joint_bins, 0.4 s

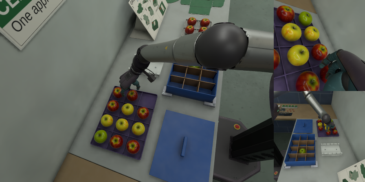R joints -16 77 -38 68 -80 -52 72, 694 51 81, 1 1 -100, 70 71 2, 46, tips 15 5 125, 15 89 126, 6 44 74, -10 40 66, -22 39 59. Torso joints 868. Base. Camera 451 376 770, 27 -42 -87, -94 -33 -13

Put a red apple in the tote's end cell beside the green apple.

132 140 133 120 134 133 122 112 127 130 128 128 126 128 128 128 128 128 128 128 128 128 128 128 128 128 128
